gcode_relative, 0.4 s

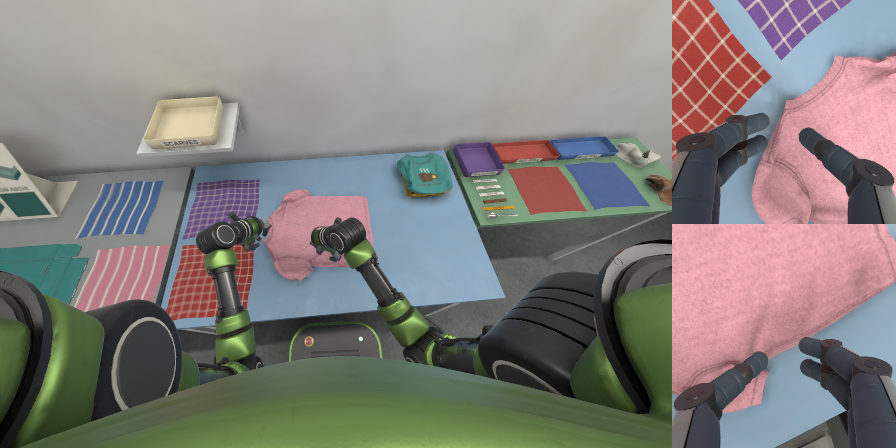R 402 14 849, 4 -2 -100, -48 -88 0, 29, tips 0 -24 146, 12 22 146, -12 22 146. L 465 254 855, 22 5 -97, 69 -72 11, 28, tips 0 23 145, 12 -22 147, -12 -22 147. Base. Camera 97 -2 1619, 48 -2 -88, -4 -100 0

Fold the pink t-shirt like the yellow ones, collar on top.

T1 G91 G1 X2.3 Y-56.8 Z0.8 A0.3 B1.1 C-13.5 S28.6
T2 G91 G1 X-36.1 Y-41.5 Z-1.3 A-1.2 B5.2 C6.9 S27.3
